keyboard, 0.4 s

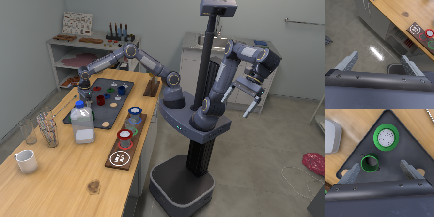R -459 882 1272, -9 99 -8, -63 1 78, 105. L 327 522 788, -47 83 -30, -54 0 84, 110. Base. Camera 992, 3 57 82, 100 -6 0

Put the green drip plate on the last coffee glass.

R> a56 f35 s15 q1 j1
